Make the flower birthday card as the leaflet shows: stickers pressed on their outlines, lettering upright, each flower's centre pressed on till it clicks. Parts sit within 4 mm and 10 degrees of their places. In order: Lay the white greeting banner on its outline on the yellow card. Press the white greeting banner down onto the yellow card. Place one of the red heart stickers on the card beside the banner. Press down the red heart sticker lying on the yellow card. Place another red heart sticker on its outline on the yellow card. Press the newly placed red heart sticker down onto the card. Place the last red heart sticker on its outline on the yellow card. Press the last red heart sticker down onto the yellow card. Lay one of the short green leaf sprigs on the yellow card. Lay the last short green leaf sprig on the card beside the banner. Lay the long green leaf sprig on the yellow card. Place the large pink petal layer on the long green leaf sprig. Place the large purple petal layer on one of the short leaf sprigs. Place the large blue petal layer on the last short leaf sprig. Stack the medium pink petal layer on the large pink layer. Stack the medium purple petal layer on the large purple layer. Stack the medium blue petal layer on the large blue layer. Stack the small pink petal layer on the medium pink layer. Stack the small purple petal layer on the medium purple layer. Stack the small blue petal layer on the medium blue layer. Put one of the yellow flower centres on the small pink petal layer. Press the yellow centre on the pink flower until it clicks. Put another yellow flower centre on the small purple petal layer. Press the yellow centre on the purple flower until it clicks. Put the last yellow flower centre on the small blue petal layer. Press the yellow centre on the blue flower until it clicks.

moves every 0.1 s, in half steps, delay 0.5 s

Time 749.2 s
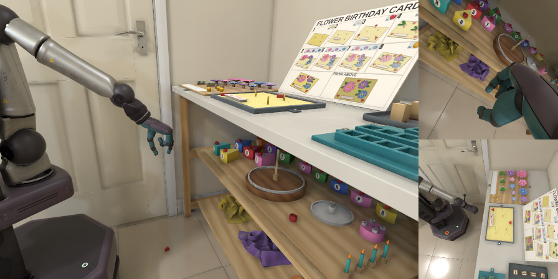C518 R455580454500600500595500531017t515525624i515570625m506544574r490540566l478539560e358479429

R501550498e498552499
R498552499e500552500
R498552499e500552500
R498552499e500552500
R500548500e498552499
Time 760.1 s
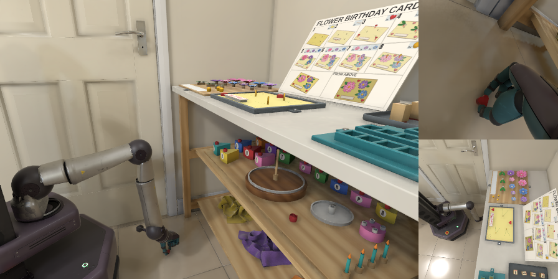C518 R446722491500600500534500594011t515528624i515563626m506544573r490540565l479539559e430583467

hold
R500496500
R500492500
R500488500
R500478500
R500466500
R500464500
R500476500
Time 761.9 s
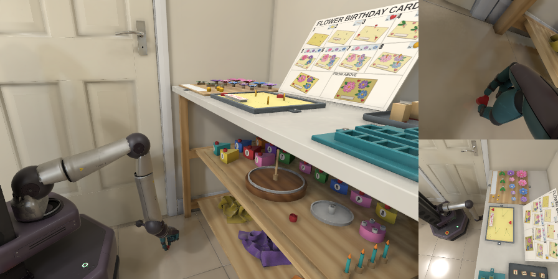C518 R446713490500600500536500593010t515529624i515563626m506544571r490541563l479540557e428575467

R509380460500540500500
R510380458500540500500
R510380458500540500500
R510380458499540502500
R509380460499540502500t501503499
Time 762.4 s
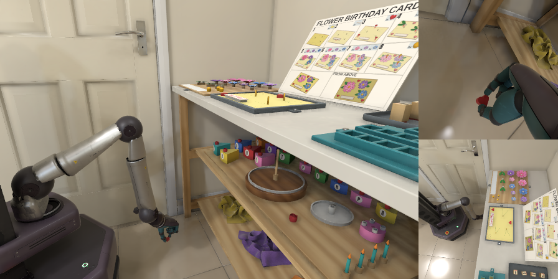C518 R448693483500600500557500582010t515529624i515563626m506544571r490541563l479540557e422554462

R509378460500540500500
R509378460500540500500
R510380458500540500500
R510380458500540500500
R510380458500540500500
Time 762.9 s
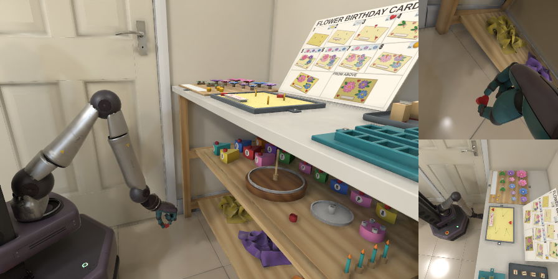C518 R450667474500600500579500561010t515528624i515563626m506544571r490541563l479540557e405531454

R509378460500540500500
R509378460499540502500
R509380460499540502500
R508388462499538502500
R508398466500534500500
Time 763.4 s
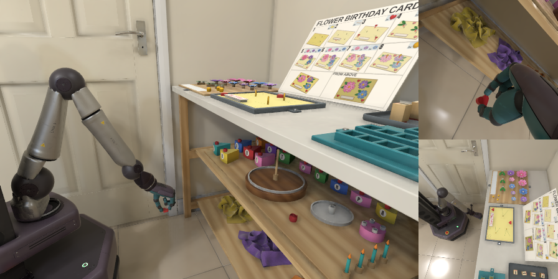C518 R452641465500600500594500535010t516528624i515562626m506544571r490541563l479540557e382515441

R506418472500526500500
R505436478500520500500
R504462486500512500500
hold
hold
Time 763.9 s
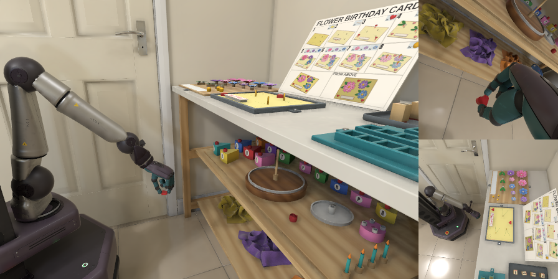C518 R454616457500600500600500506010t516528624i515562626m506544571r490541563l479540557e361509432

hold
hold
R500496500
R500490500e501490498
R500482500e501482498
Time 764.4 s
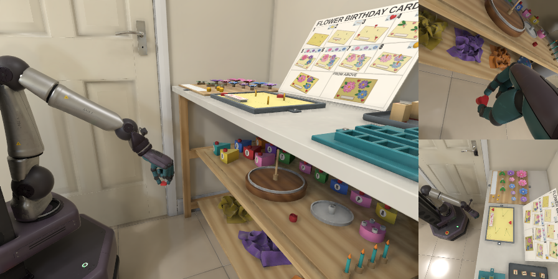C518 R455608454500600500600500497010t516528624i515562626m506544571r490541563l479540557e356509431

R500474500e502472501
R500468500e502466501
R500458500e500458500
R498450499e500452500
R498444499e498448499
R500438500e494446499
R501436498e494448499
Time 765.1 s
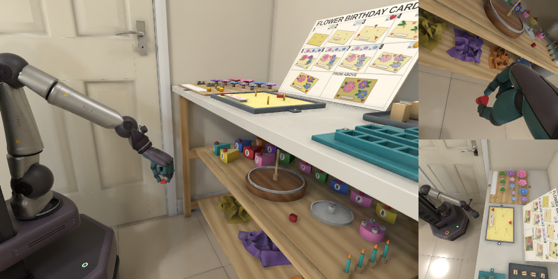C518 R455605454500600500600500497010t516528624i515562626m506544571r490541563l479540557e356505431

R500440500e496448498
R500444500e498448499
R500446500e500448500
R501446498e500448500
R499450497e502448501
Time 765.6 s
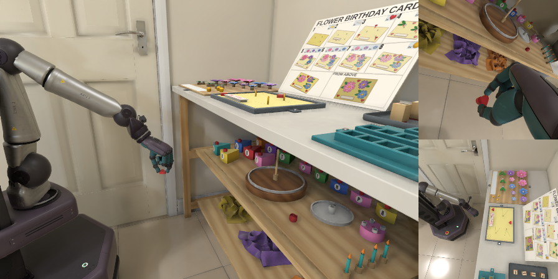C518 R455593454500600501600500497010t516528624i515562626m506544571r490541563l479540557e355494431

R498450499e502448501
R498448499e500448500
R500448500e500448500
R500448500e502448501
R500446500e500448500
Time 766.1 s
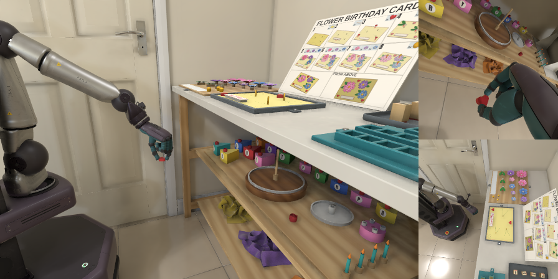C518 R455581454500600500600500497010t516528624i515562626m506544571r490541563l479540557e355483430

R500448500e500448500
R501448498e500448500
R500450500e502448501
R500446500e500448500
R498446499e500448500
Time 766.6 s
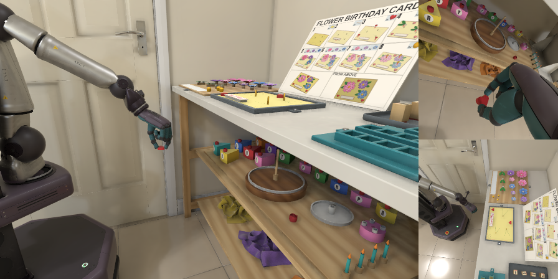C518 R455570454500600500600500497010t516528624i515562626m506544571r490541563l479540557e355471431

R499446497t499504500e500448500
R499450497e502448501
R500448500e500448500
R500448500e500448500
R500448500e500448500
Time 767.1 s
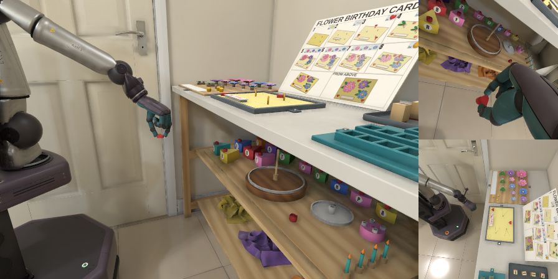C518 R455559454500600500600500497010t516528624i515562626m506544571r490541563l479540557e355460431

R500446500e500448500
R500448500e500448500
R501446498e500448500
R499450497e502448501
R498448499e502448501
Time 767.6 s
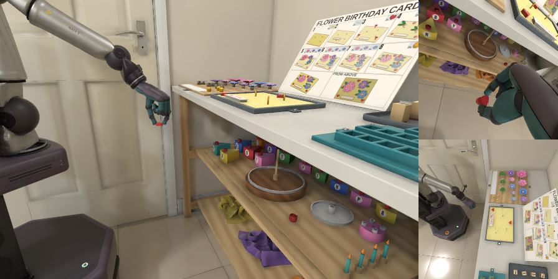C518 R455547454500600500600500497010t515528625i515562626m506544571r490541563l479540557e355449431

R498446499e500448500
R500446500e500448500
R500448500e503448499
R500448500e503448499
R501446498e500448500
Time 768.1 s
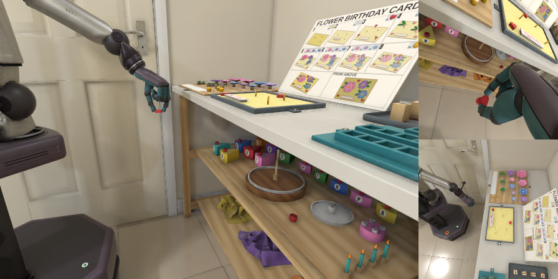C518 R455536454500600500600500497010t515528625i515562626m506544571r490541563l479540557e355438431

R501448498e500448500
R500448500e500448500
R498448499e500448500
R498450499t501504499e502448501
R498452499e504448502
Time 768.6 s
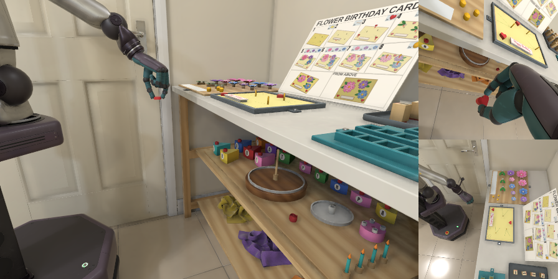C518 R455525454500600500600500497010t515528625i515562626m506544571r490541563l479540557e355426430

R501460498e508448501
R500466500e508458501
R500476500e504470500
R500484500e502484501
hold
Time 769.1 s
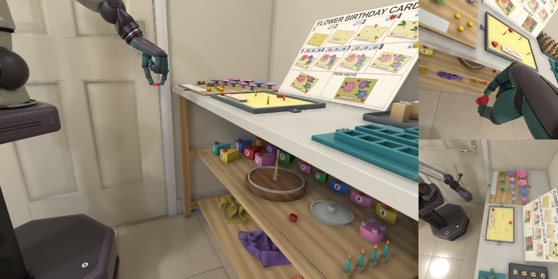C518 R455514454500600500600500497010t515528625i515562626m506544571r490541563l479540557e355415431

hold
hold
hold
B503496500
B509486500
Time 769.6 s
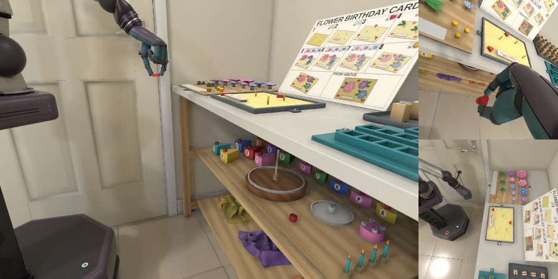C518 R455508454500600500600500497010t515528625i515563626m506544571r490541563l479540557e356409431

B517474500
B524464500
B529457500
B531452500
B532451500
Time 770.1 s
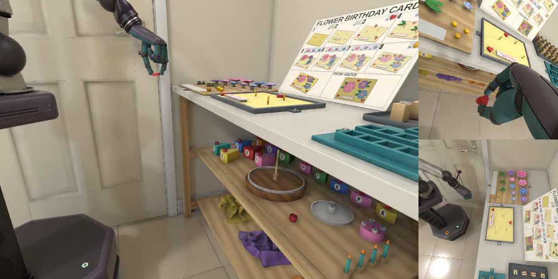C518 R456508454500600500600500497010t515528625i515562626m506544571r490541563l479540557e359409431

B531452500
B528457500
B523465500
B516476500
B509487500
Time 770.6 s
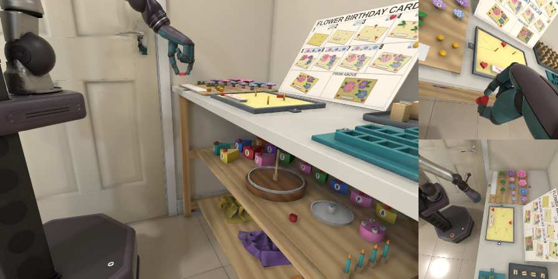C518 R483508455500600500600500497010t515528625i515563626m506544571r490541563l479540557e387409432

hold
hold
hold
hold
hold
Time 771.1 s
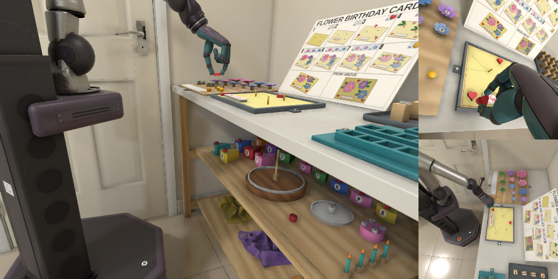C518 R507508456500600500600500497010t515528625i515563626m506544571r490541563l479540557e407409432

R507504484500504500500
R513508464500508500500
R524514441500514500500
R532516422500518500500
R540522404500522500500
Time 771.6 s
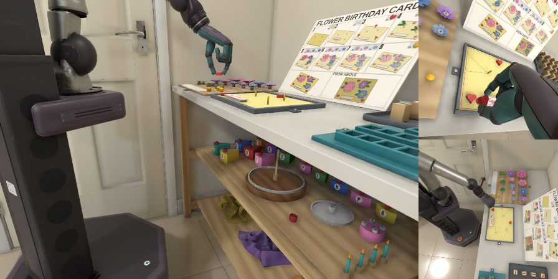C518 R506508456500600500600500497010t515528625i515563626m506544571r490541563l479540557e407409432

R546524391500526500500
R547518383500528500500
R550510382498528499500
R547504383498528499500
R548504386498528499500
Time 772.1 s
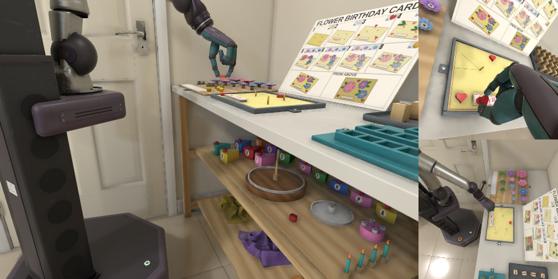C518 R511510446500600501599500489010t515528625i515563626m506544571r490541563l479540557e412409433

R544516390500526500500
R542532400500524500500
R534538419498520499500
R525536439498514499500
R513522464498508499500
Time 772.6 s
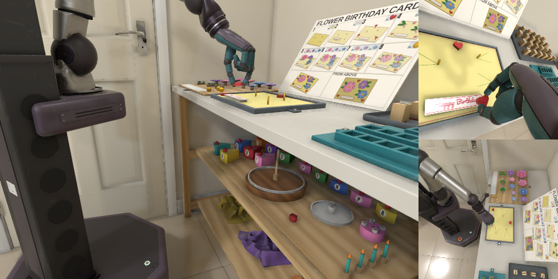C518 R521514421500600500595500469010t515528625i515563626m506544571r490541563l479540557e423411431

R505510483
hold
R498500499
hold
hold
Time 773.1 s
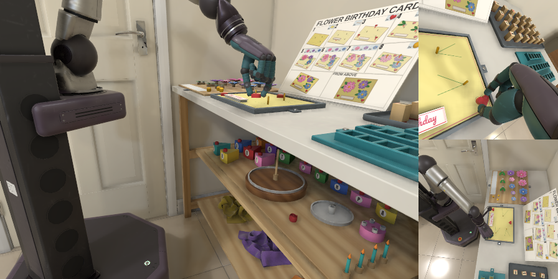C518 R529520403499600500589501455010t515528625i515563626m506544571r490541563l479540557e435415429

hold
hold
R497498501
R496498500
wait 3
R502504501501498498500
R503510503501496498500
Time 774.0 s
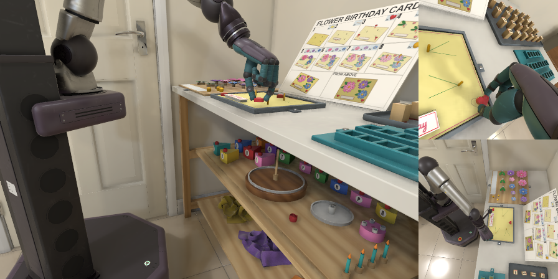C518 R529521402500600500589500454010t515528625i515563626m506544571r490541563l479540557e436415429

R501516503
R499516502
R498514499
R500510500
hold
hold
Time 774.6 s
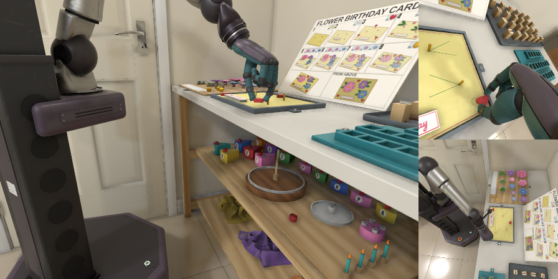C518 R529522402500600500589500455010t515528625i515563626m506544571r490541563l479540557e436415429

hold
Rt500506499i501495499r500500499
R498500499t500508498i501493498m500500498r499500498l500500498
Rt500509498m500500497r499500497
Ri501492498m500500497l500500498
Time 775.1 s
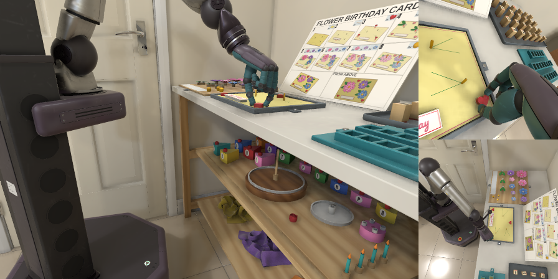C518 R529525402500600500590500456010t515529625i515562626m506544571r490541562l479540557e438416429

R498502499m500500497r500501497l500501498
R498504499m500500497l501501498
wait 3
R497504501
hold
hold
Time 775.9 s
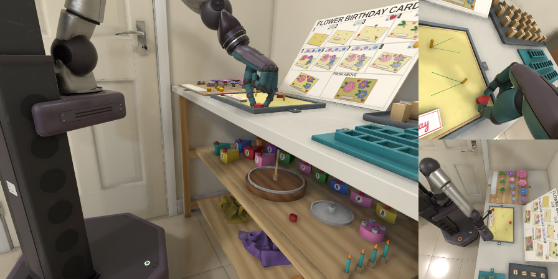C518 R529525402500600500590500456009t515529624i515562626m507544565r490542558l479541553e438416429

hold
R498502499
R498498499
R498496499
R498492499
hold
R500494500
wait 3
R497500501
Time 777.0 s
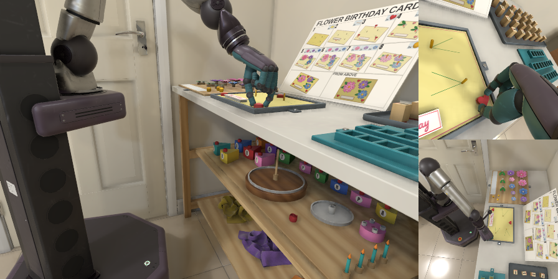C518 R529524402500600500590500456009t515529624i515562626m507544565r490542558l479541553e438416429

R497504501
hold
R499504502
hold
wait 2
Rt501504499i501496499
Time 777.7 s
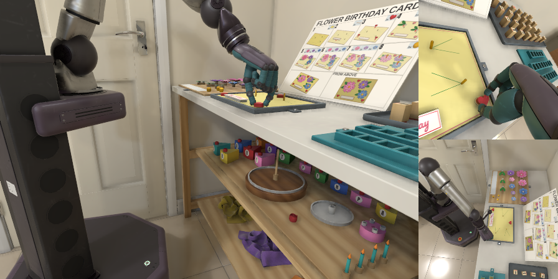C518 R529524402500600500590500456009t515529624i515562626m507544565r490542558l479541553e438416429

Rt501500500i500499500
Rt500498500i500502500
Rt500496500i500504500
Ri500503500
Rt500499500i500503500m500500501r500500501l500500501
Rt500501500m500500502r500499504l500499502
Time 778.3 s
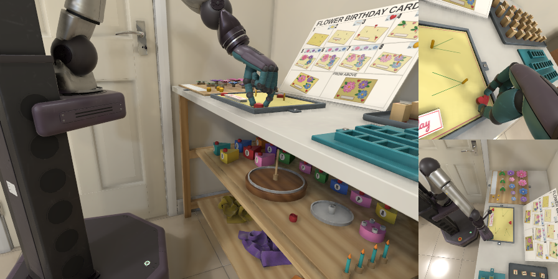C518 R529525402500600500590500456010t515529625i515563626m507544565r490542558l479541553e438416429

Rr500499505
R498498499499500497500m500500502r500499505
R498498499496500494500i500499500m500500502r500499503l500500502
R497498501497500492500m500500502r500500502
R497498501m500500502r500500502l500500502
Rm500500502l500500502
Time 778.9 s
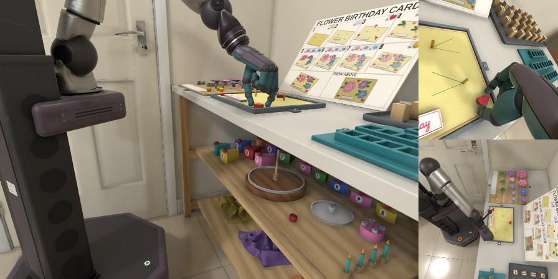C518 R529525402500600500590500456015t515526625i515567626m507544567r490541561l478540554e438416429

R498498499m500500502
Rm500500502
Rm500500502l500499501
Rt500506500i500493500m499500503l501499501
Rl501499501
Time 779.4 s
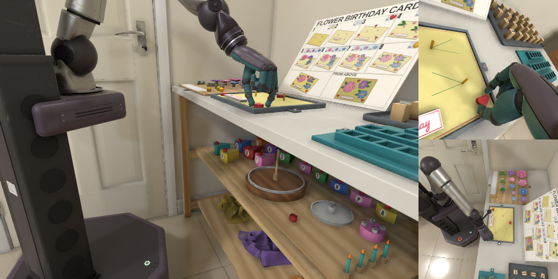C518 R529525402504600499590496456014t515527625i515567626m507544569r490540566l478540557e438416431

Ri501492500m500500502
Rt500503499i501494498
Rt500507498i501492497m500500498r500500497l500500498
Rm500500497
Rm500500497r500500497l501500497
Rt501507498m500500497r500500497
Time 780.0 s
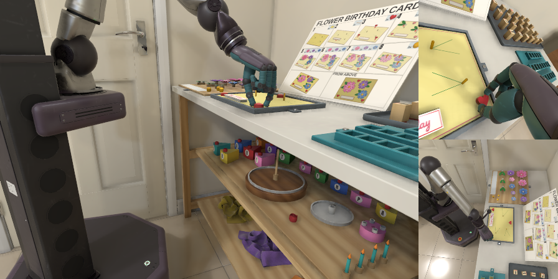C518 R529525402504600499590496456009t515529625i515563627m506544574r490540566l479539559e438416431

Rm500500497r500500497l500500498
hold
Rm500500497r500501498l500501498
hold
R498502499
Rm500500499r499501499l500501499
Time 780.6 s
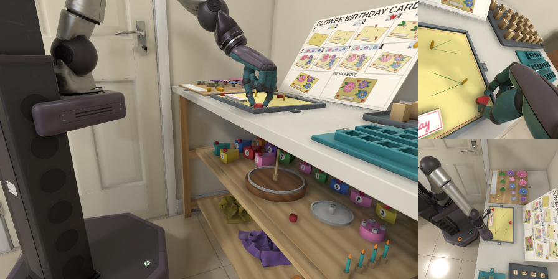C518 R529525402504600499590496456009t515529625i516562626m506544570r490540562l479539556e438416431

R498504499
R500504500
hold
hold
R498504499
hold
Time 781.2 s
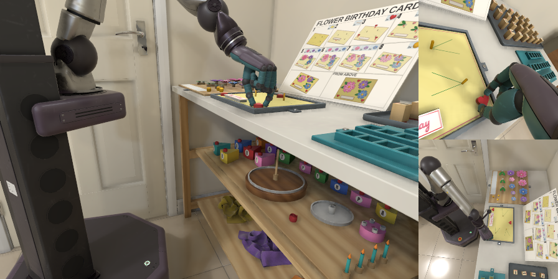C518 R529525402504600499590496456009t515529624i516562626m507544566r490541559l478541553e438416431

R498504499498500499500
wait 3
R500502500
R500500500
R500496500
R497492501
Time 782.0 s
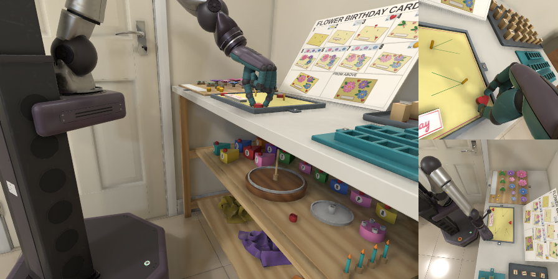C518 R529525402504600498590495456009t515529624i516562626m507544566r490541559l478541553e438416432

hold
hold
R500498500
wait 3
R498500499
R498504499
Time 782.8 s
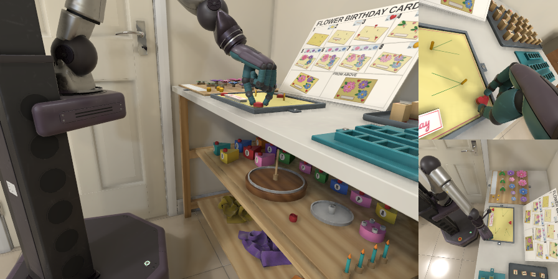C518 R529524402504600498590495456009t515529624i516562626m507544566r490541559l478541553e437415432

hold
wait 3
Rt500503499i500497499
Rt501500500i500499500
Rt500498500i500502500
Rt500496500i500504500
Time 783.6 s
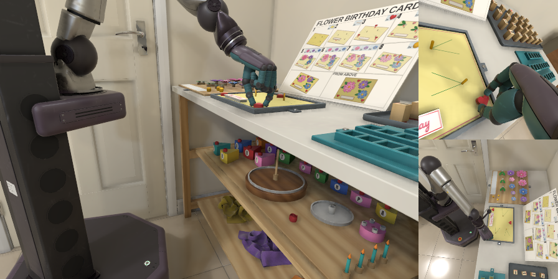C518 R529525402504600498590495456009t515529624i516562626m507544566r490541559l478541553e438416432

hold
Rt500499500i500504500m500500501r500500501l500500501
Rt500501500m500500502r500500502l501498503
Rm500501504
R499500502497500501500r500500502l500500502
R499498502494500504500i499499500m500500502r500500502l500500502
R500498504486500507500m500500502r500500502e508504527
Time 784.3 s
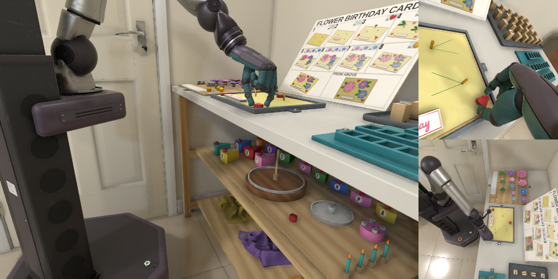C518 R529525402504600498590495456015t515525624i515566626m507544566r490541559l478541553e438416432

R500498504477500512500m500500502r500500502l500500502
R502500505470500513500m500500502r500500502
R502500505467500516500r500500502l501500502
R503500508464500517500m500500502
R504500506461500518500r500499501
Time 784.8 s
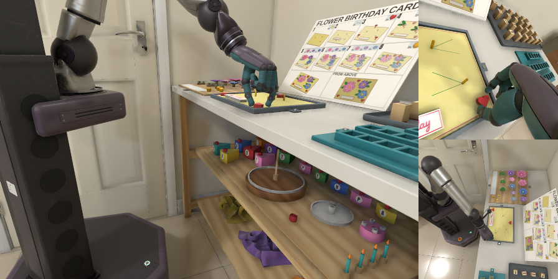C518 R529525402503600496590496456015t516526624i515568626m507545570r490541563l478540557e438416434

R503500508459500519500m499499501r500499501
R502502505459500519500
R501504507461500518500m500499501
R502504505461500518500
R502504505461500518500
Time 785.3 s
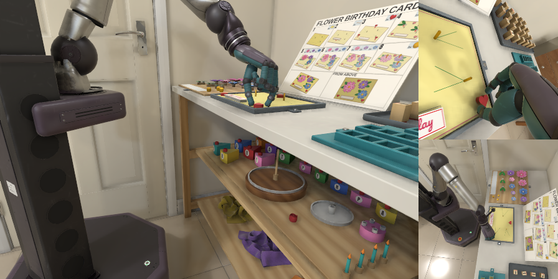C518 R529525403492596474590496457015t516526624i515567626m507544573r490541565l479539560e443420447

R502506505464500517500
R500504504470500513500
R499504502477500512500
R500502500483500508500
R500502500
